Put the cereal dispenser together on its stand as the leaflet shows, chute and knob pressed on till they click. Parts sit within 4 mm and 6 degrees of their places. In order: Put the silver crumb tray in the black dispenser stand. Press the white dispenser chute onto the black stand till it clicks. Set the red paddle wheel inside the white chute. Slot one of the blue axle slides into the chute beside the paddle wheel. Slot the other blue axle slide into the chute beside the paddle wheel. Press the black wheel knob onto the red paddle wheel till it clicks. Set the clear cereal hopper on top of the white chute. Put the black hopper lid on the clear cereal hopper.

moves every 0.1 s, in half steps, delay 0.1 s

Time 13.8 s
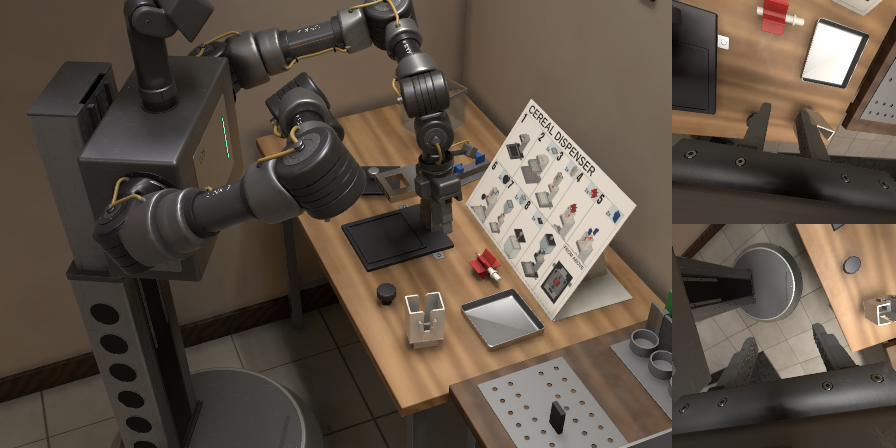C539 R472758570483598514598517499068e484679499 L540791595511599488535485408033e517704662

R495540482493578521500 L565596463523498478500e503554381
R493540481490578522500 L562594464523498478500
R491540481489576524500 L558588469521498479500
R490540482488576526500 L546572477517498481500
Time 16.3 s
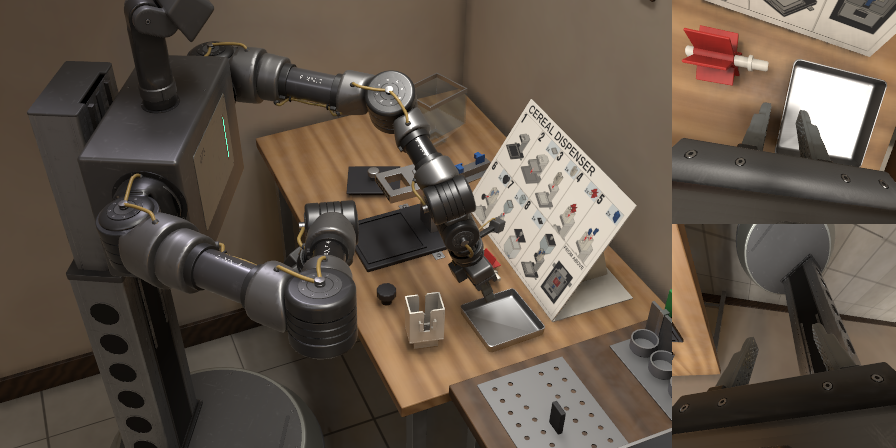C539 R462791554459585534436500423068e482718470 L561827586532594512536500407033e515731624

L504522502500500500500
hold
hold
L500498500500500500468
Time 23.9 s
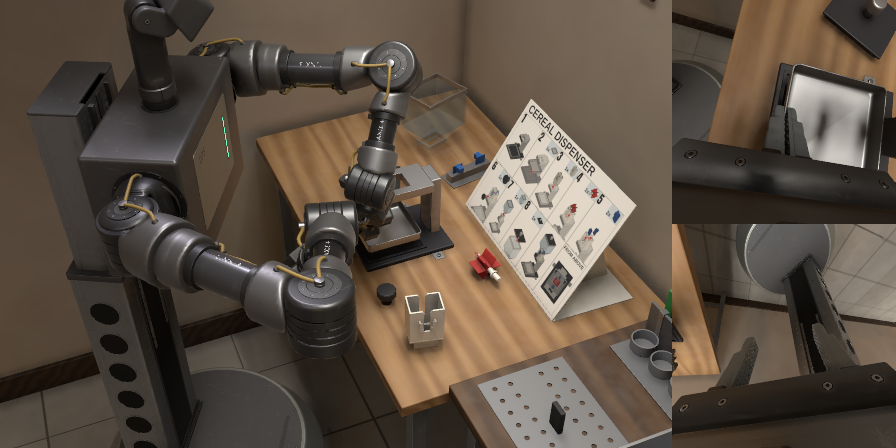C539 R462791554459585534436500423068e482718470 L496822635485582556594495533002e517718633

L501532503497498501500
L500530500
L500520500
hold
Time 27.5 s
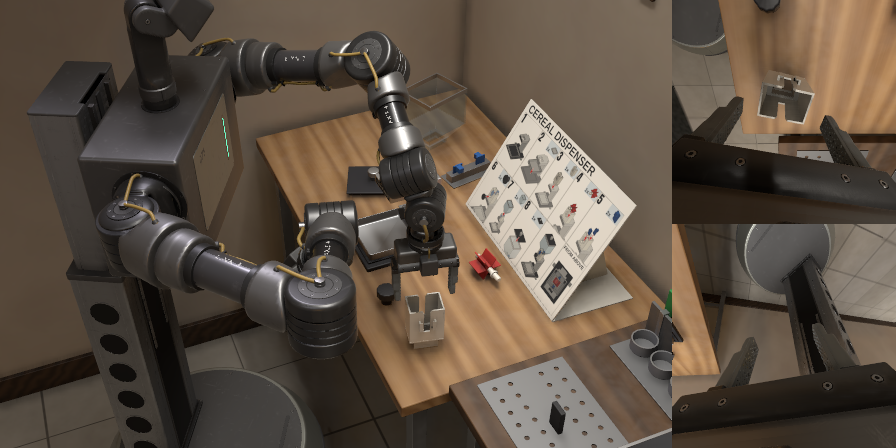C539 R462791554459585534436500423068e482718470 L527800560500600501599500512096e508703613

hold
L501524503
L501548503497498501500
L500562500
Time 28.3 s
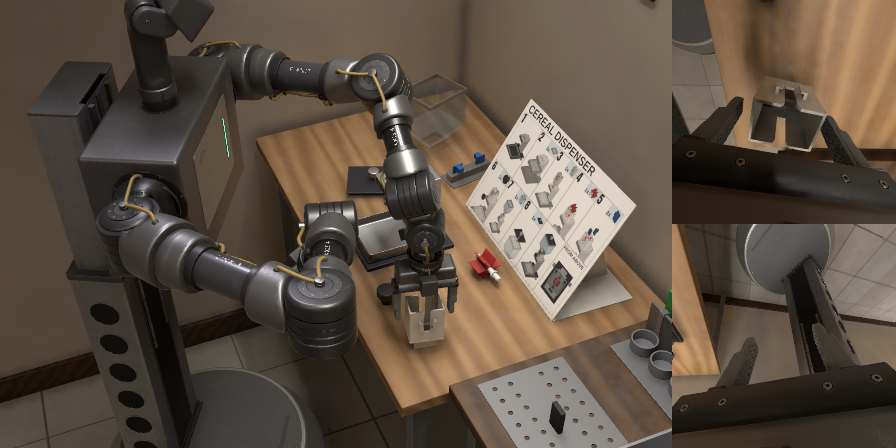C539 R462791554459585534436500423068e482718470 L527815560500600500599500513096e510714613

hold
hold
L500498500500500500460
L502498501500500500460
L502500501500500500460
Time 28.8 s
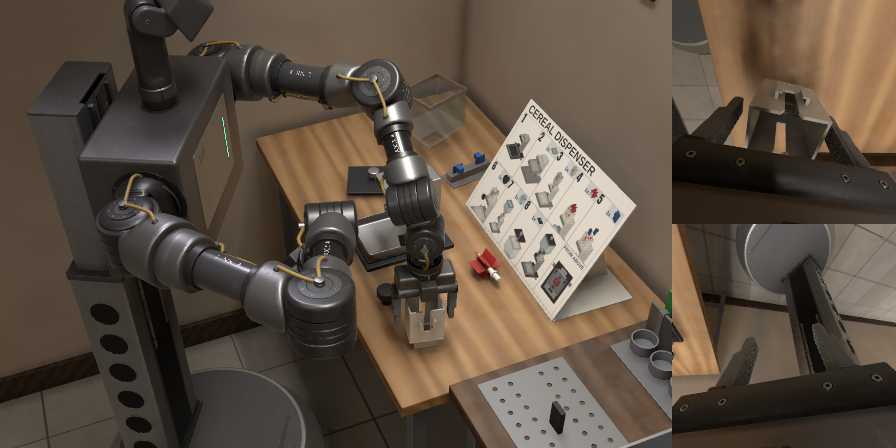C539 R462791554459585534436500423068e482718470 L527817560500600500599500513096e510717612

L499500502
L499500502500500500460
L500498500500500500460
L500498500500500500490
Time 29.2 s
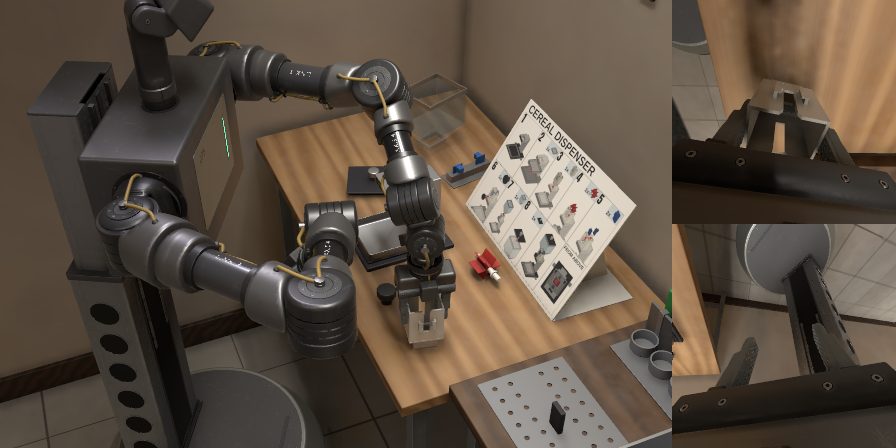C539 R462791554459585534436500423068e482718470 L527817561500600500599500513069e510717613

L498500499500500500490
L500500500500500500490
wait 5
L499476502500506500500
L499452508500512500500
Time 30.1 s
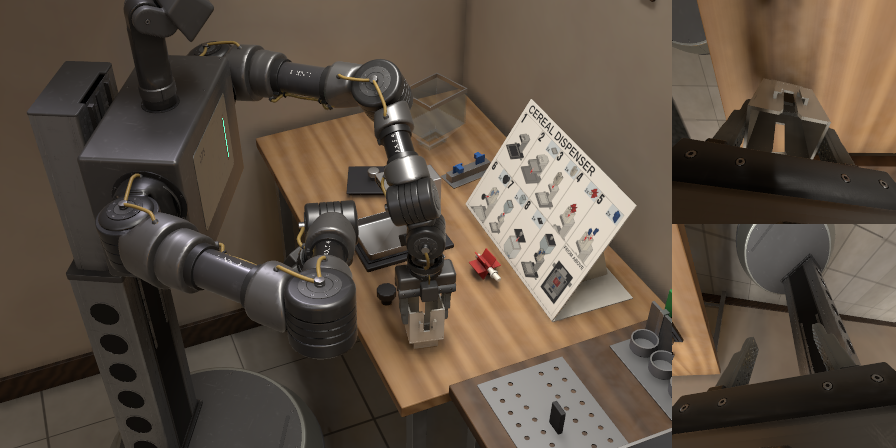C539 R462791554459585534436500423068e482718470 L527817561500600500599500513069e510717613

L497438527500524500500
L493440550500534500500
L492440571500538500500
L493440584500540500500e509428581
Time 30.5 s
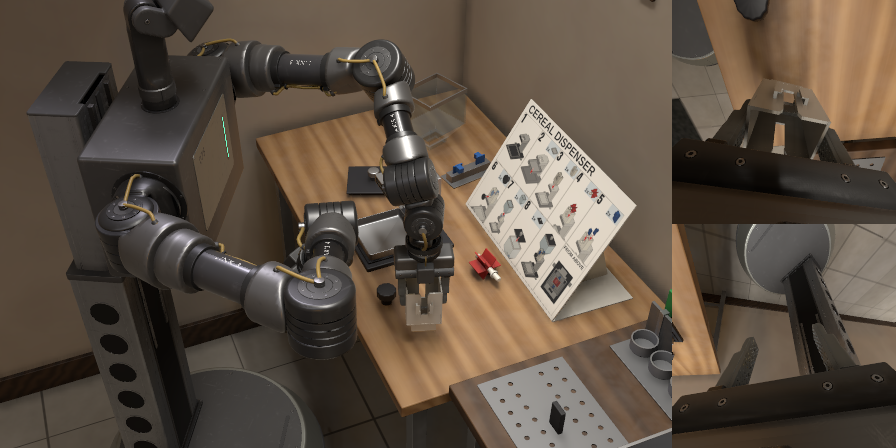C539 R462791554459585534436500423068e482718470 L526807565500600500600500498069e512708619

L492438591502540501500
L491436593502540501500
L490436590502540501500
L491434588500540500500
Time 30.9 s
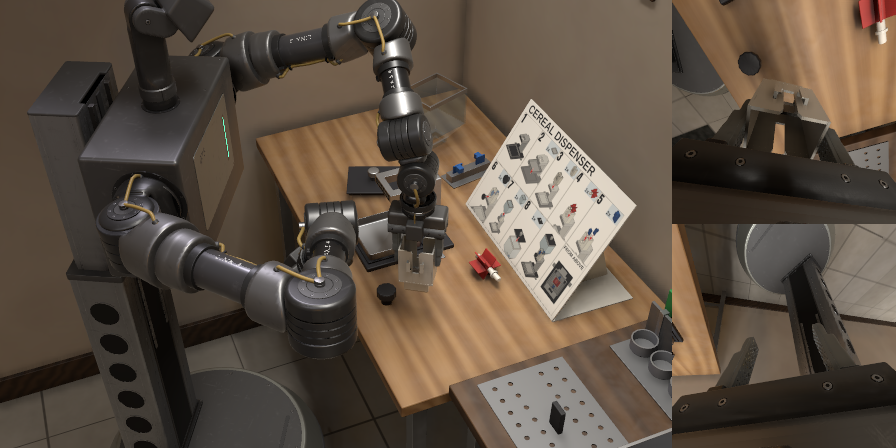C539 R462791554459585534436500423068e482718470 L525795583500600500596500471069e513694636

L493434584502540501500
L493434583502540501500e474438578
L492438582502540501500e469442578
L492442582500540500500e467448582
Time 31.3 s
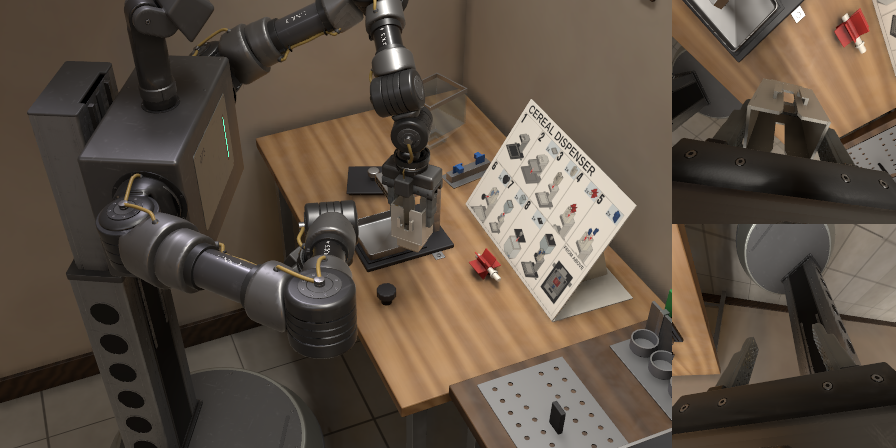C539 R462791554459585534436500423068e482718470 L523782600500600500584500445069e509682653

L492450586500538500500e467458584
L492456591502538501500e464466585
L490468596502540501500
L489480598502540501500e473502598
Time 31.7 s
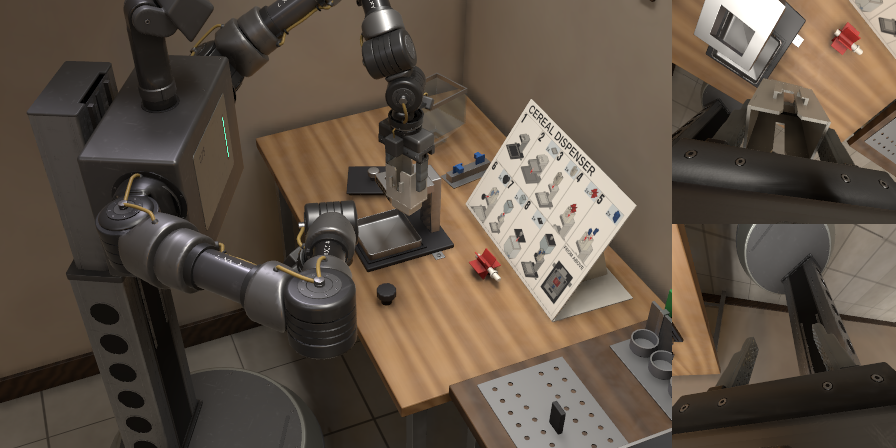C539 R462791554459585534436500423068e482718470 L522771617500600500566500424069e502673670

L489494598500538500500
L490506594500538500500e480528594
L493512574500532500500e487534573
L494514548502522501500
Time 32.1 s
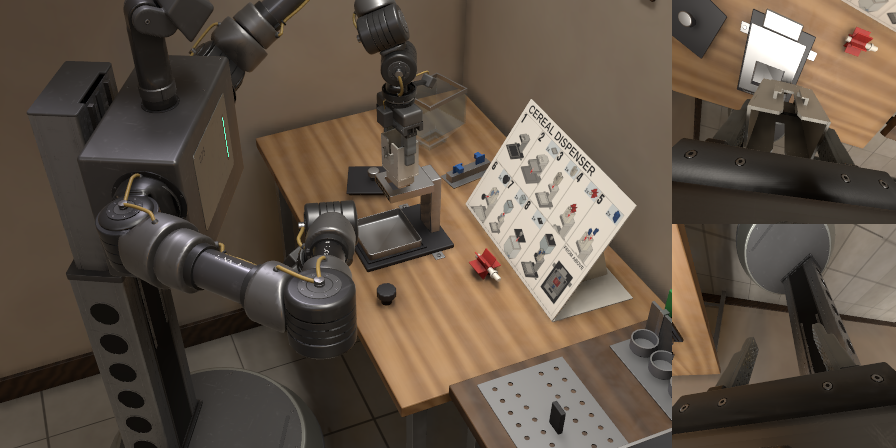C539 R462791554459585534436500423068e482718470 L519769637500600500543500410069e497675690

L496508523
hold
L500498500500500500500
hold
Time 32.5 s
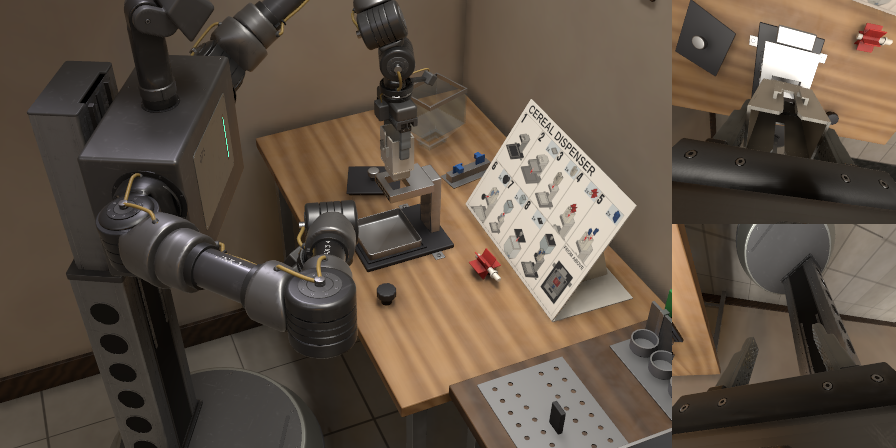C539 R462791554459585534436500423068e482718470 L519771643500600500533500406069e496678696

L500500500
L500508500
L500522500
L500534500
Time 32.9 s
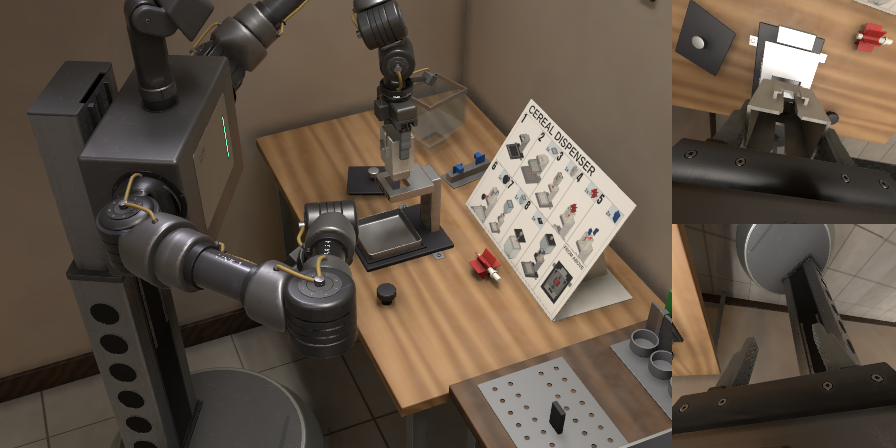C539 R462791554459585534436500423068e482718470 L519772643500600500533500406069e496679696

L500544500
L500546500
L500546500
L500544500e518540504
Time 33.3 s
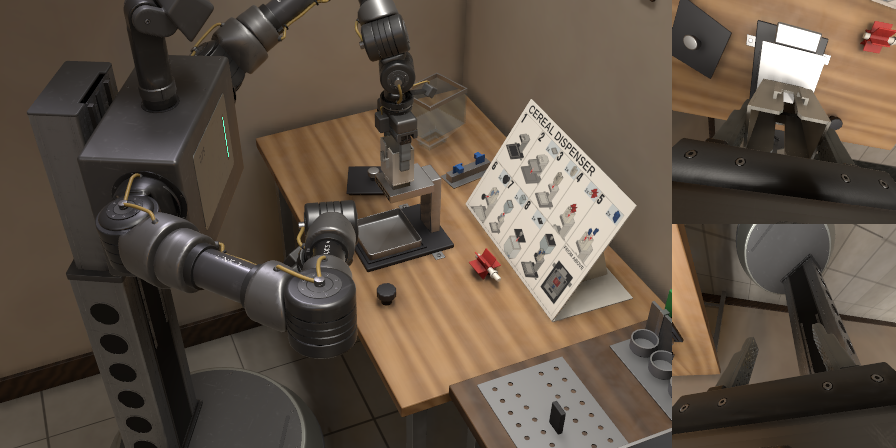C539 R462791554459585534436500423068e482718470 L519780643500600500533500406069e500684695

L500540500e518548508
L500540500498500499500e515540507
hold
hold
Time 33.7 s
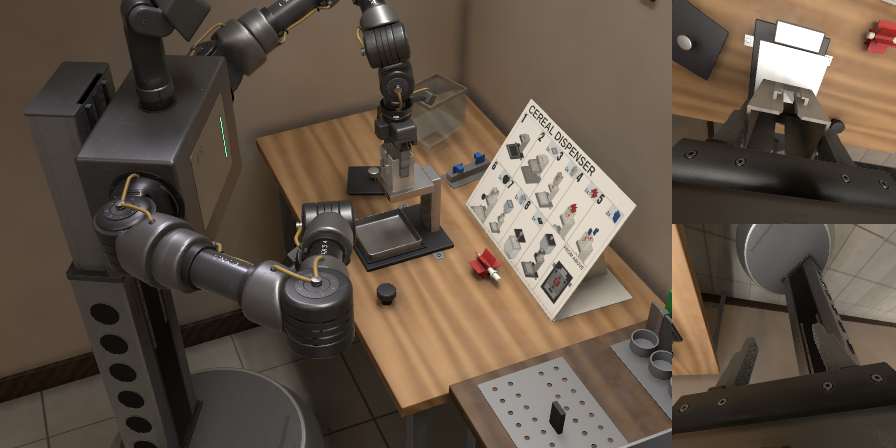C539 R461790554460585534436500423068e482718470 L518783643500600500533500406069e502689696

L506504501499500502500
hold
hold
hold
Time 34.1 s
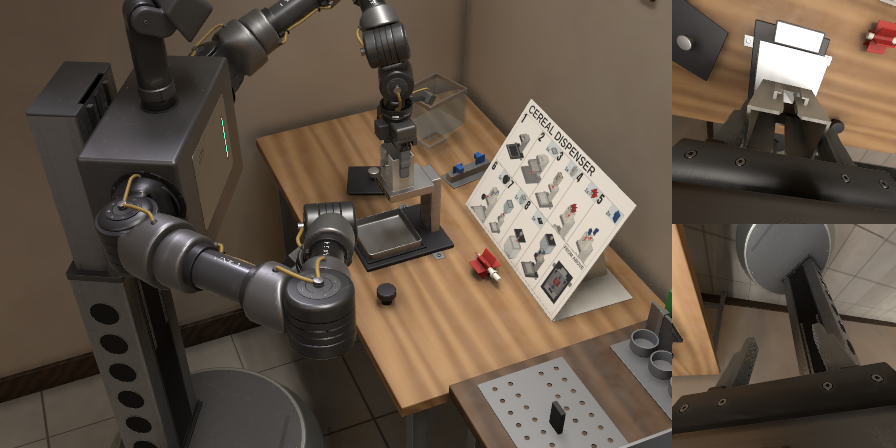C539 R461791554459585534436500423068e482719470 L519783643500600500533500406069e501689696

hold
L504502502
L502502501
L502500501
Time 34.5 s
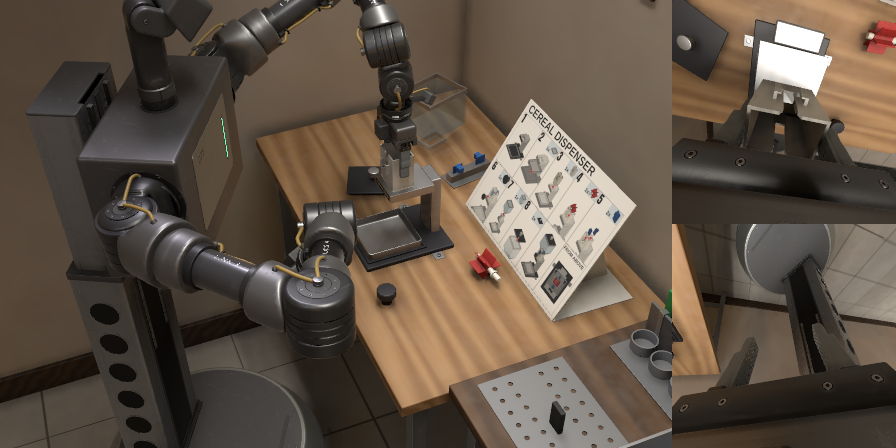C539 R461791554459585534436500423068e482718470 L519783643500600500533500406069e502689696

L502498501
L502494501
L502492501
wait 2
L502492501501500503527
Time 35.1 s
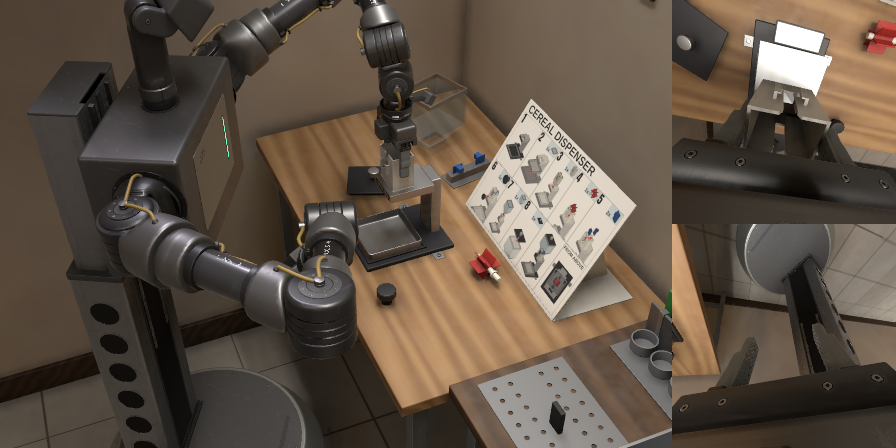C539 R462791554459585534436500423068e482718470 L519783643500600500533500406069e501689696

hold
hold
L500498500499500502500
hold
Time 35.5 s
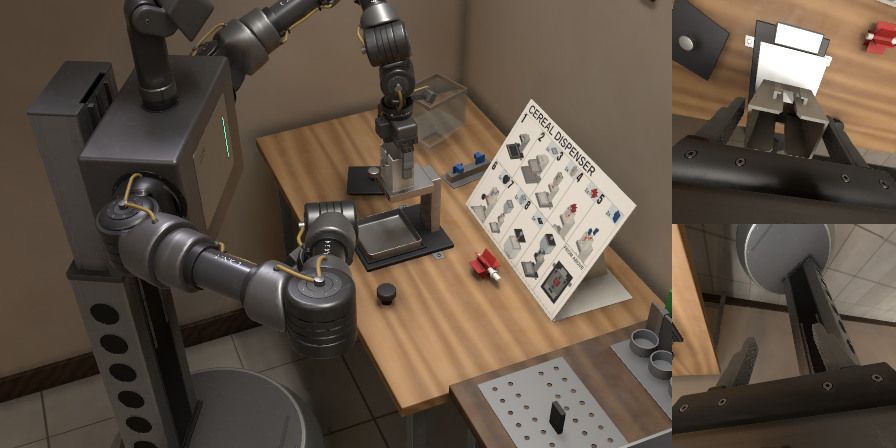C539 R462791554459585534436500423068e482718470 L519782643500600500533500406096e501688696

hold
hold
hold
L498476499
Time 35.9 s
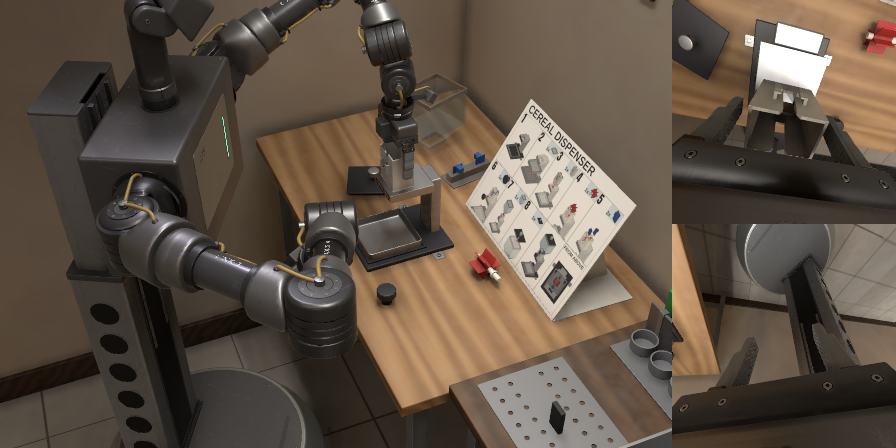C539 R462791554459585534436500423068e482718470 L519782643499600500533500406096e501688697

L498450499
L500432500500498500500
L501434498500494500500
L511448485500478500500
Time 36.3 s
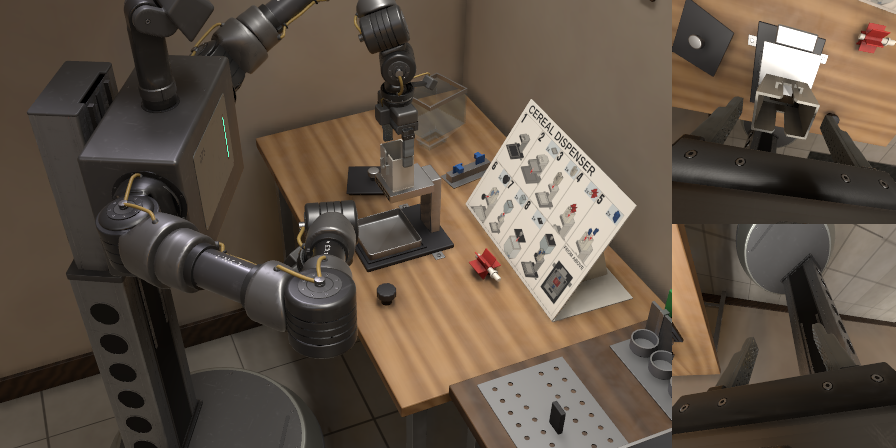C539 R462791554459585534436500423068e482718470 L519772643499600500534500406096e498684697

L527462468500460500460e506474463
L551474446502446501460e523480436
L569486426502438501460e537492414
L577506416500436500461e545510404
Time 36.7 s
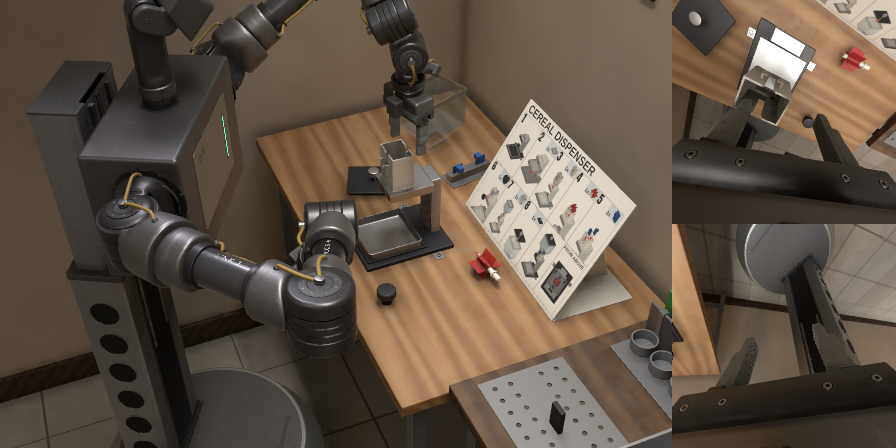C539 R462791554459585534436500423068e482718470 L526765636499600500560501420069e499678691

L579528417500436500500
L574552428501438498500
L569572439501440498500
L564586450499442497500
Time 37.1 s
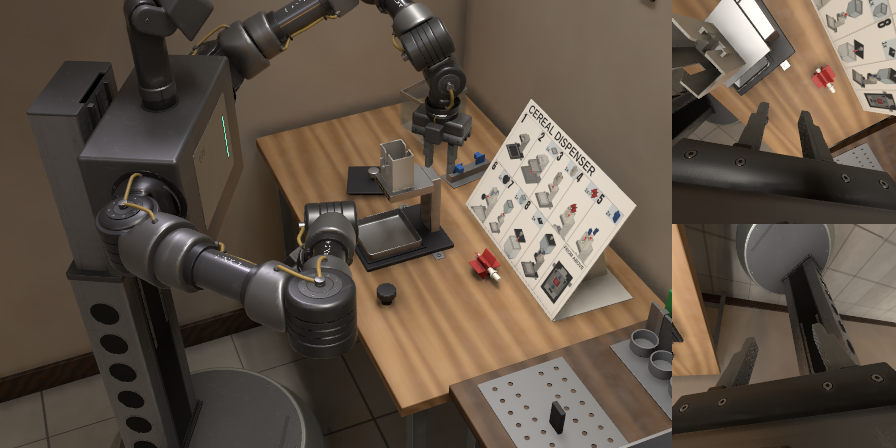C539 R462791554459585534436500423068e482718470 L541771620499600501588501453038e508683672

L559596456499444497500
L557598462499446497500
L557600460501446498500
L560598459501448498500
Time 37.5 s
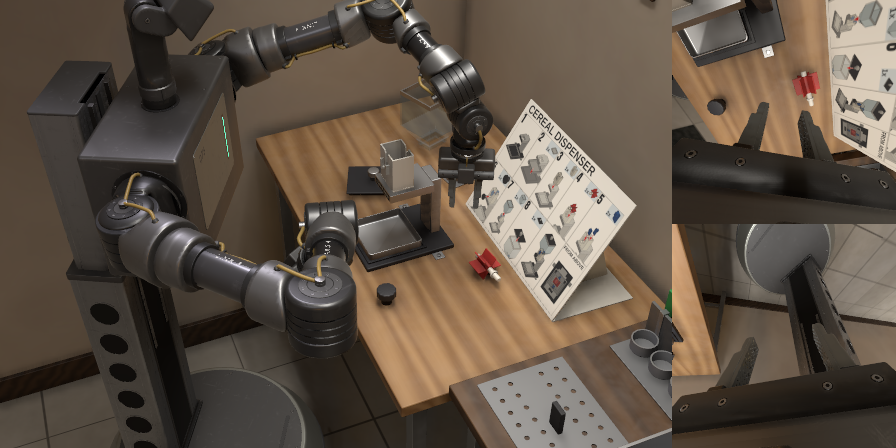C539 R462791554459585534436500423068e482718470 L553790611499600500600501491038e516698658

L561596457501448498500
L560590459499450497500
L552582462499454497500
L539564472501464498500
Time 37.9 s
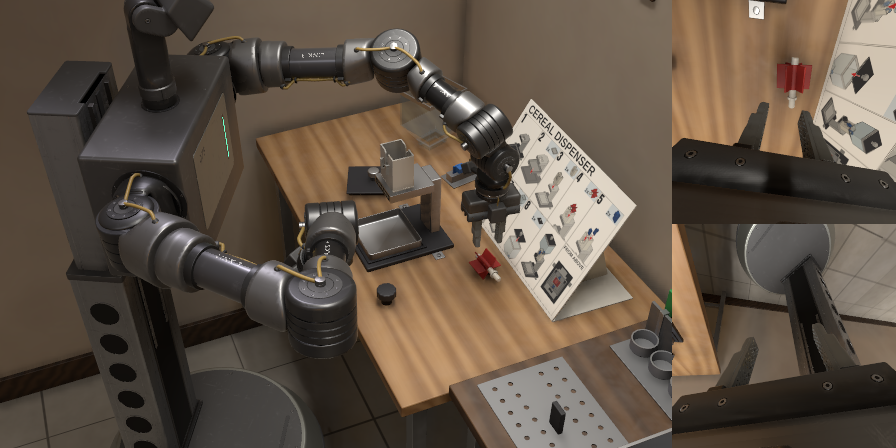C539 R462791554459585534436500423068e482718470 L565808602499600500597501526038e519716640

L525544483501476498500
L512522492
hold
hold
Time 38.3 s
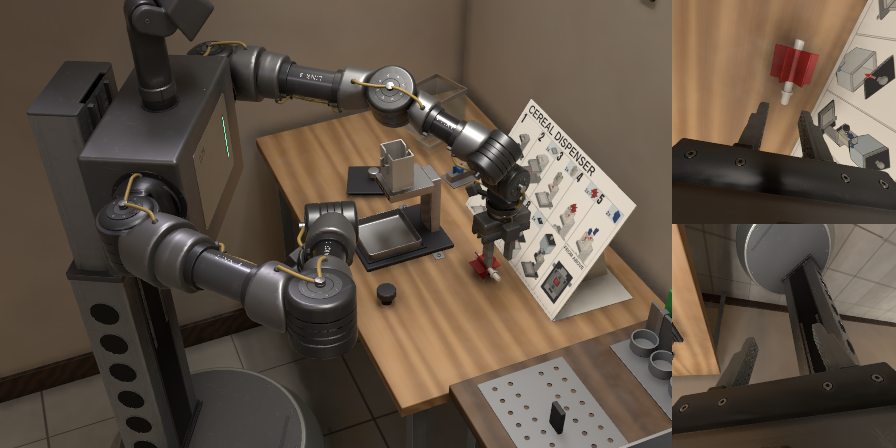C539 R462791554459585534436500423068e482718470 L569816599500600500592500540038e516728626

hold
hold
L502518501500498500500e499508497
L504538502e495524491
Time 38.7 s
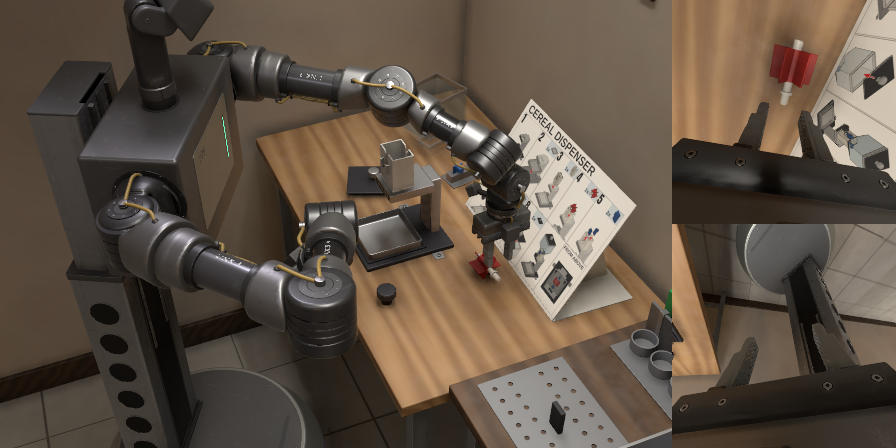C539 R462791554459585534436500423068e482718470 L569816599500600500592500540038e516728627

L502552501500500500500e491538487
L503550499e490540484
L501544498e488538483
L500536500e489534486
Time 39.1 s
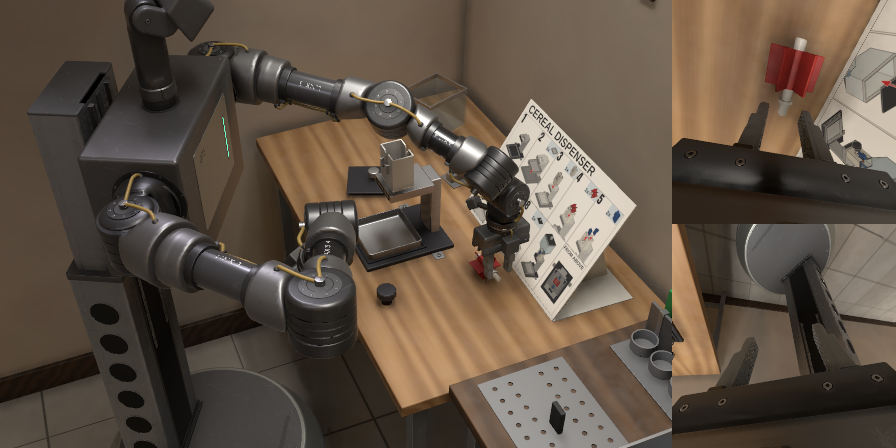C539 R462791554459585534436500423068e482718470 L570826599500600500592500540038e515734624

L500522500e493522492
Le496508498
hold
L500500500500500500463
hold
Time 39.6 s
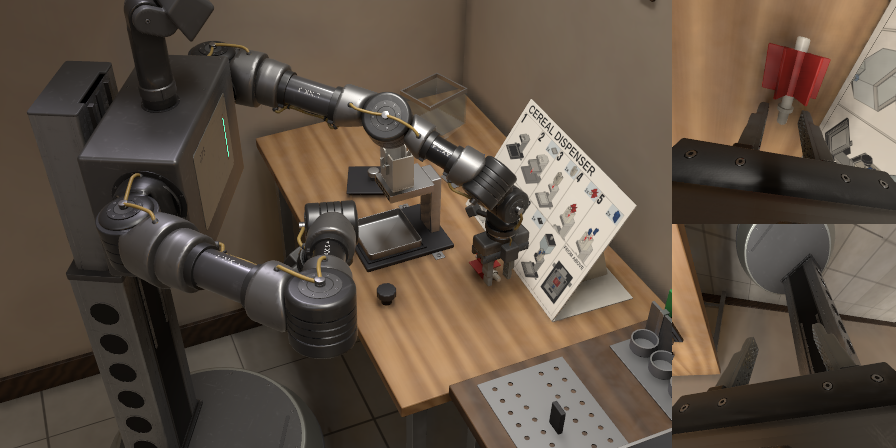C539 R462791554459585534436500423068e482718470 L570830599500600500592500540038e513739622

hold
hold
hold
hold
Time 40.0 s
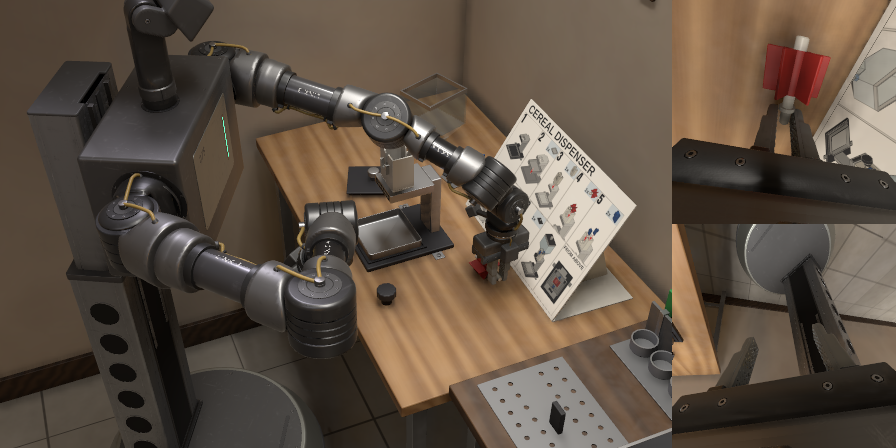C539 R462791554459585534436500423068e482718470 L570830599500600500592500540012e513739622

hold
hold
L497470503500508500500
L491440505500516500500
L475412517500532500500
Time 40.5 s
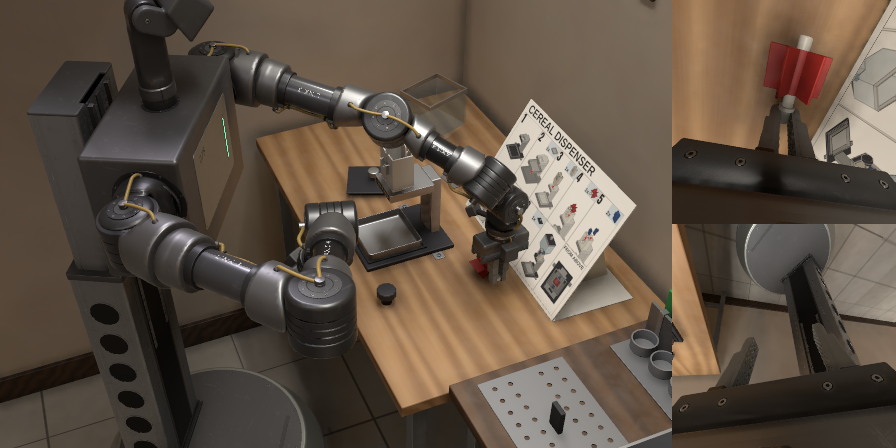C539 R462791554459585534436500423068e482718470 L569829599500600500592500539011e514738623

L453404527500546500500
L439398534500552500500
L429400536500552500500
L425402534501552503500
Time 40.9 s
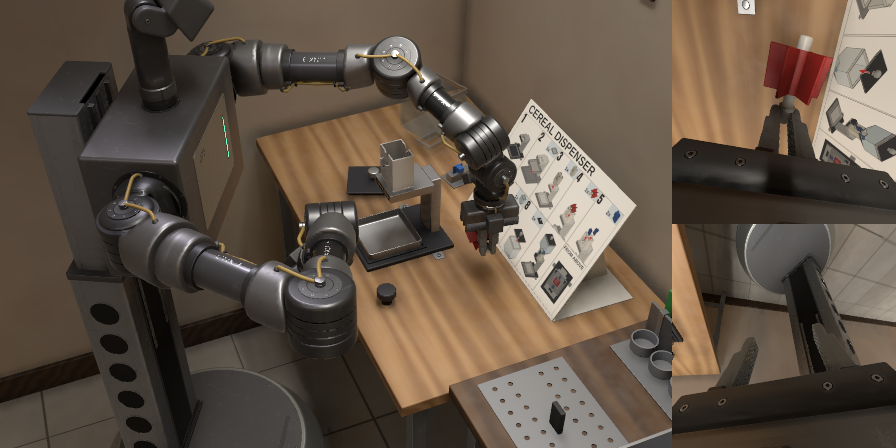C539 R462791554459585534436500423068e482718470 L562810604501600500599499512011e519717643

L427400531501552503500
L430398530501550503500
L432394529500550500500
L433396531502552501500e465414552
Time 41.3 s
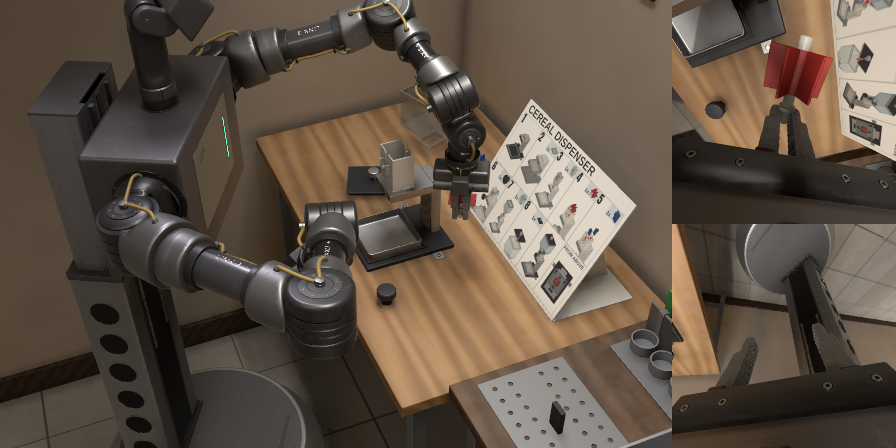C539 R462791554459585534436500423068e482718470 L548790610501600500597499477011e516700659

L431398532501554503500e460414550
L425406541501556503500e452416553
L421416550501558503500e442414560
L413438562502558501500e440430570
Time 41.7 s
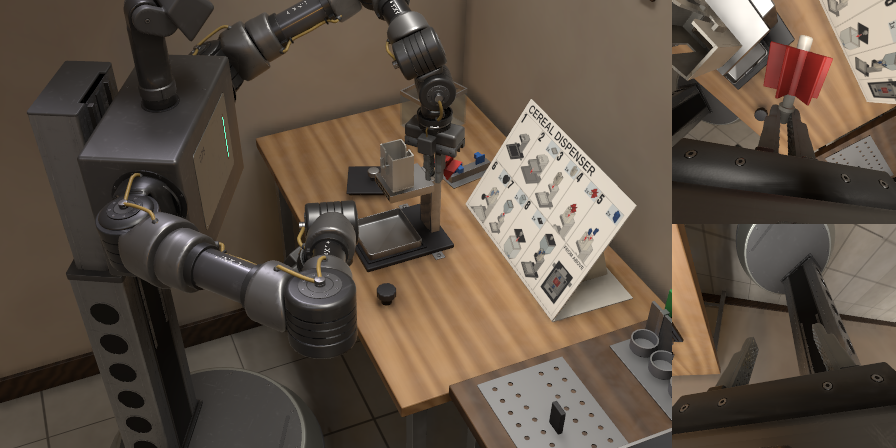C539 R462791554459585534436500423068e482718470 L534770616501600499582499443011e508683671

L406458572502558501500e443452582
L406486576501554503500e452482586
L413504577501552503500e458496584
L431516561501542503500
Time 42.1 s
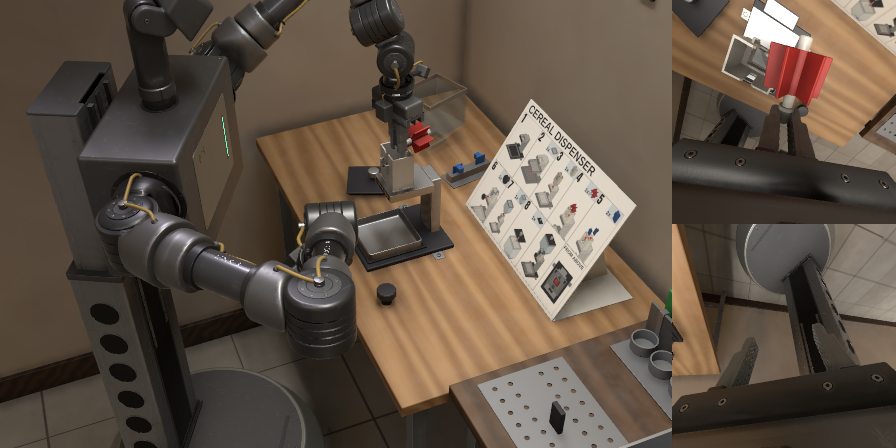C539 R462791554459585534436500423068e482718470 L516761630502600499554499416011e497673687

L452516542501530503500
L476512520501516503500
L493506506502506501500
hold
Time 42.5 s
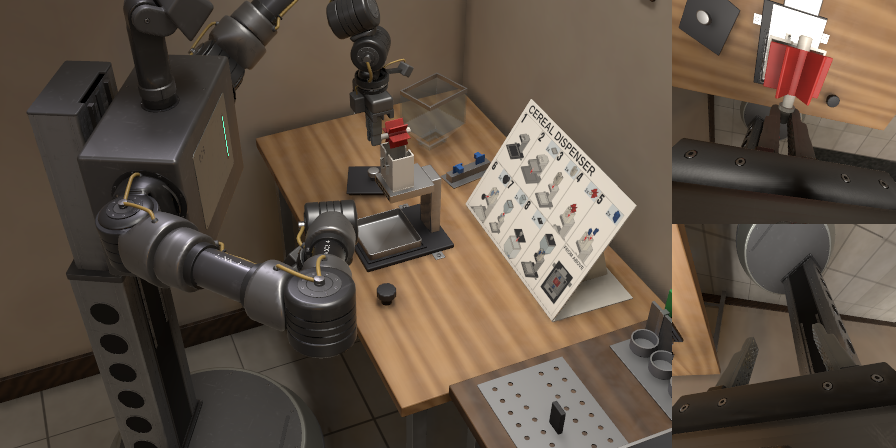C539 R462791554459585534436500423068e482718470 L506763639501600499534499406011e493674697

hold
hold
L499518502
L500538500499498502500
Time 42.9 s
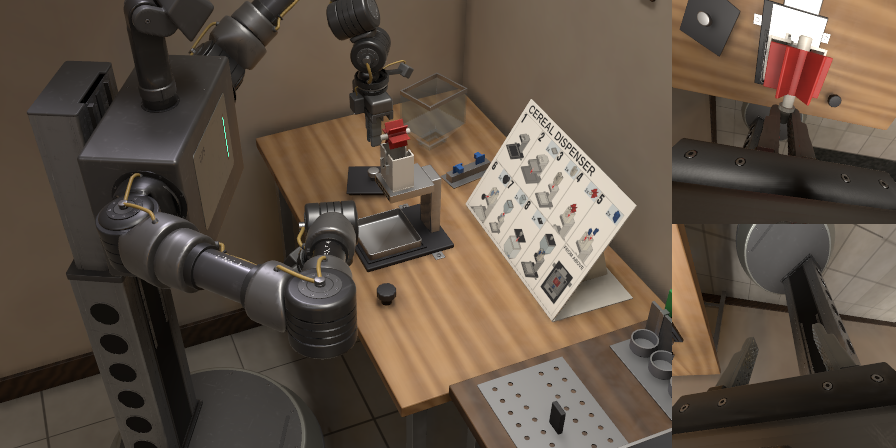C539 R462791554459585534436500423068e482718470 L506764639500600500534500406011e493674696

L502556501
L502560501
L500564500
L500562500e527536488
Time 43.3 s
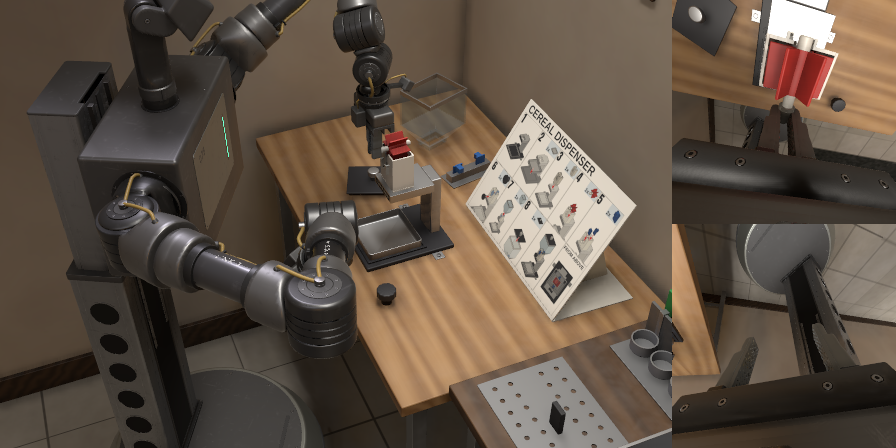C539 R462791554459585534436500423068e482718470 L506773639499600500534500406011e498681696

L500560500
L498552499
L498532499
hold
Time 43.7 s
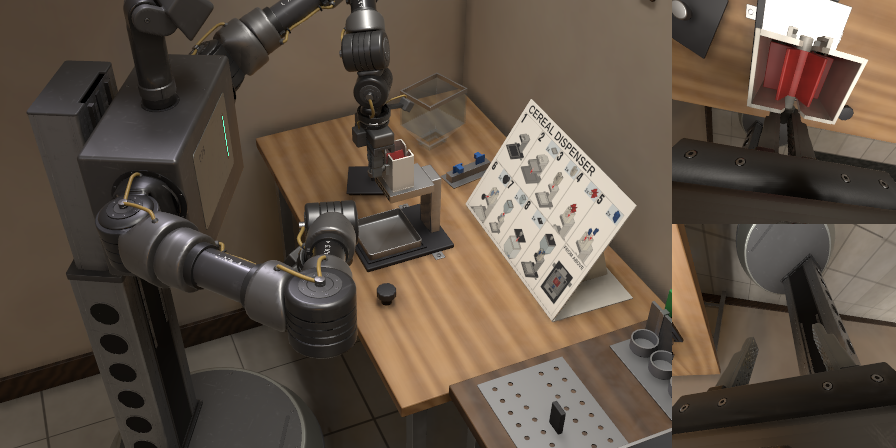C539 R462791554459585534436500423068e482718470 L506785639500600500534500406011e503688694

hold
L498502499500500500527
hold
hold
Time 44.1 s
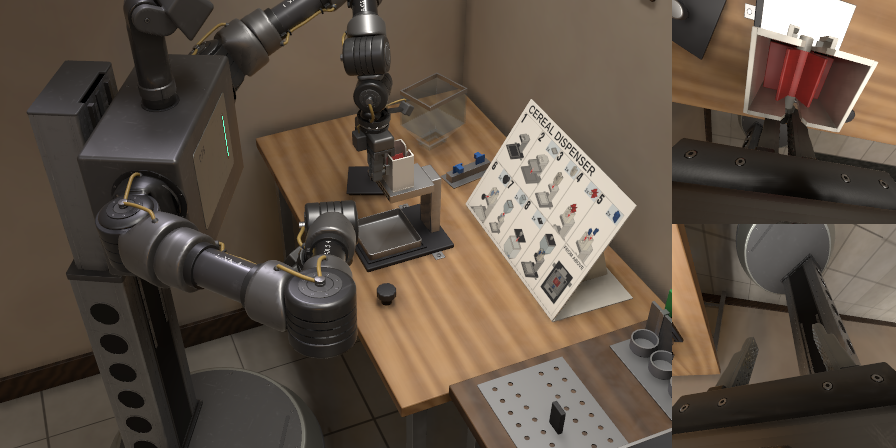C539 R462791554459585534436500423068e482718470 L506787639500600500534500406011e504689693

hold
hold
hold
L500472500
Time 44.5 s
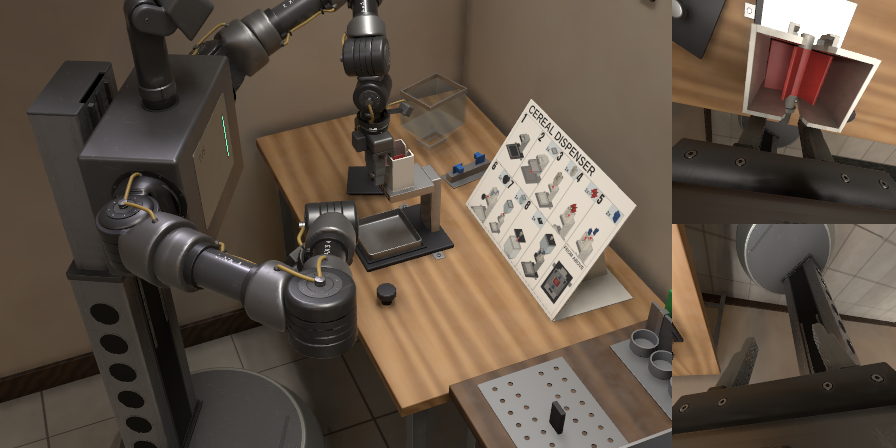C539 R462791554459585534436500423068e482718470 L506787639500600500534500406038e504689693

L499444502
L499416508500510500500
L496406518500520500500e447442531
L498416539500530500500e440452545
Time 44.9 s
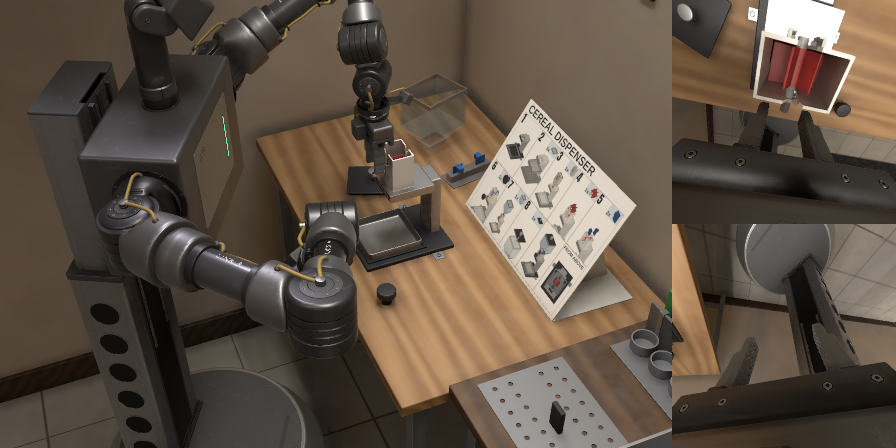C539 R462791554459585534436500423068e482718470 L506777639500600500532500405038e500683696

L502436558500536500500
L512468576500540500500
L523496585500542500500
L537524587500542500500
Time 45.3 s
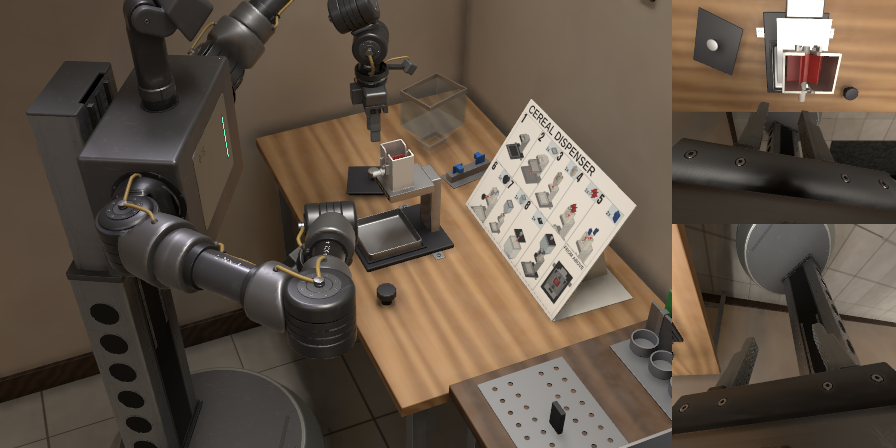C539 R462791554459585534436500423068e482718470 L507764650500600499509499400038e488678707

L549538586500540500500e482544549
L560548582501538498500e490542537
L568554579501538498500
L576558574501536498500
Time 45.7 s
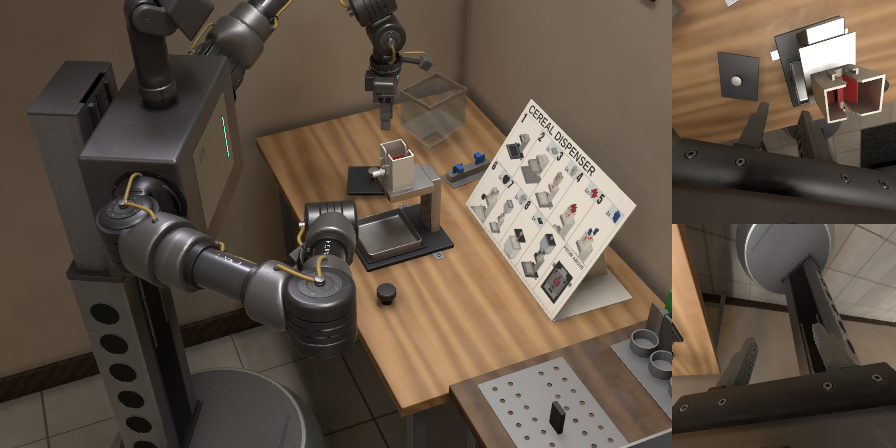C539 R462791554459585534436500423068e482718470 L516770667500600498482498402038e484686718

L581560569501534498500
L583560564501532498500
L586560563502532496500
L587558559502532496500
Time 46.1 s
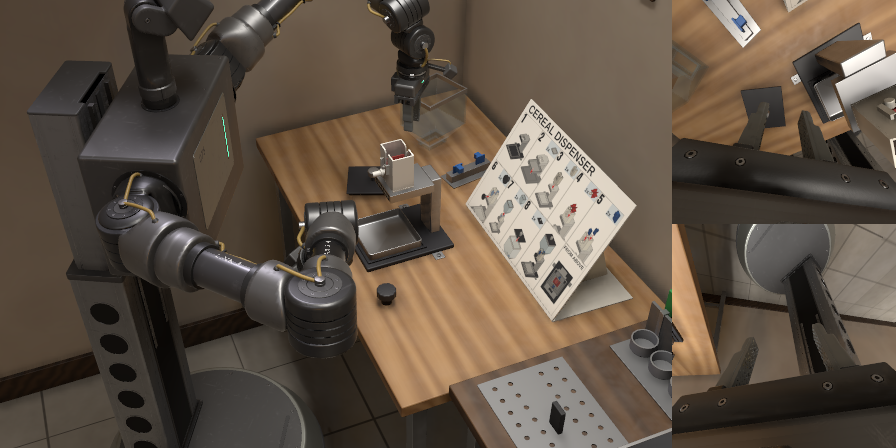C539 R462791554459585534436500423068e482718470 L531782681499600498459498409038e487695719

L588558557502532496500e543544473
L592560555501532498500e547556469
L591562556501534498500e550562461
L589564556502536496500e556562449
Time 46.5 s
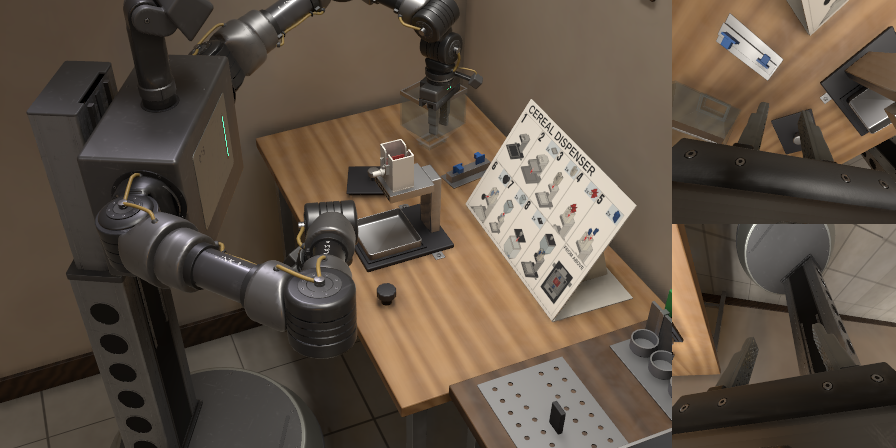C539 R462791554459585534436500423068e482718470 L548794693499600498440498420038e495703714

L586566552502536496500e555566441
L575566547502536496500e555576431
L566568543501536498500e557586412
L548556530501530498500e544576421
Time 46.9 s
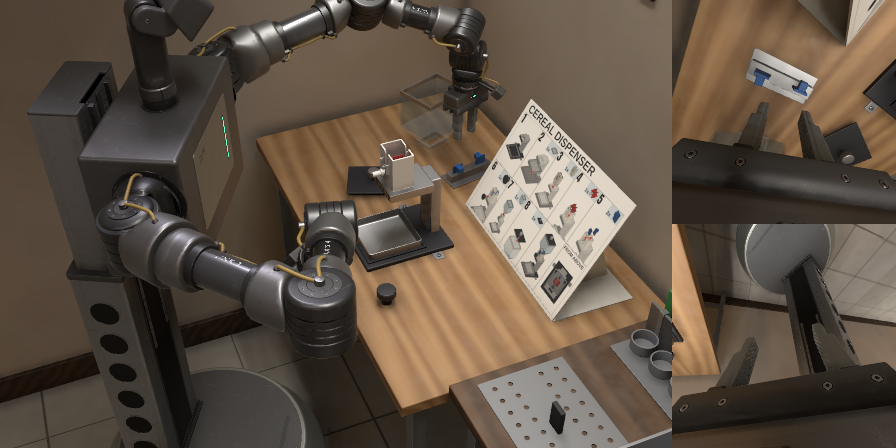C539 R462791554459585534436500423068e482718470 L565806704500600498422499437038e506717703

L534542517501524498500e530556439
L516524507501514498500e515532467
Le504512486
hold
